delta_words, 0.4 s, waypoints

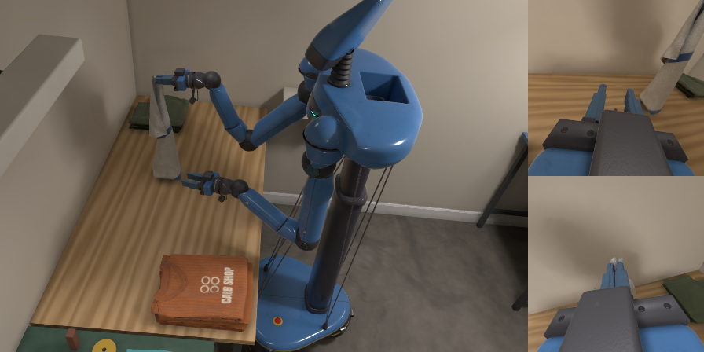R -335 964 1639, -97 18 17, 18 -1 98, 5. L -185 1227 1334, -93 18 34, 34 0 94, 36. Base. Camera 1479, 7 66 75, 100 -10 0

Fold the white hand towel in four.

R left 1 down 46 near 35 tipright 2 open 2 L down 14 away 2 tipnear 1 tipright 3 B500500500
